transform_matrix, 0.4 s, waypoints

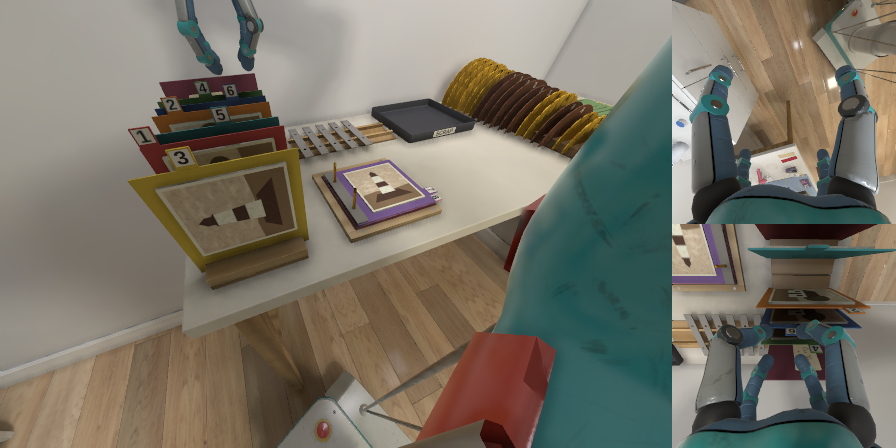R 495 -218 184, 3 -1 -100, 92 39 3, 40, tips 0 -26 123, 27 0 123, 0 27 123, -27 0 123. L 344 467 347, 0 1 -100, 0 -100 -1, 126, tips 0 73 123, 73 0 123, 0 -73 123, -73 0 123. Base. Head -45 46. Camera 133 -57 247, 49 -49 -72, -71 -71 0
right matrix: -0.390 0.920 0.033 0.495 0.920 0.391 -0.010 -0.218 -0.022 0.026 -0.999 0.184; gripper: 0.040; thumb: 0.000 -0.026 0.123; index: 0.027 0.000 0.123; middle: 0.000 0.027 0.123; ring: -0.027 0.000 0.123
left matrix: 1.000 0.002 -0.003 0.344 0.002 -1.000 0.008 0.467 -0.003 -0.008 -1.000 0.347; gripper: 0.126; thumb: 0.000 0.073 0.123; index: 0.073 0.000 0.123; middle: 0.000 -0.073 0.123; ring: -0.073 0.000 0.123
base: 0.000 0.000 0.000
head: -0.786 0.801

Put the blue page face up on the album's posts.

right matrix: -0.388 0.921 0.036 0.496 0.921 0.389 -0.006 -0.220 -0.019 0.031 -0.999 0.161; gripper: 0.029; thumb: 0.000 -0.021 0.123; index: 0.021 0.000 0.122; middle: 0.000 0.020 0.123; ring: -0.021 0.000 0.123
left matrix: 1.000 0.000 -0.001 0.344 0.000 -1.000 0.000 0.467 -0.001 0.000 -1.000 0.346
base: 0.000 0.000 0.001
head: -0.784 0.801
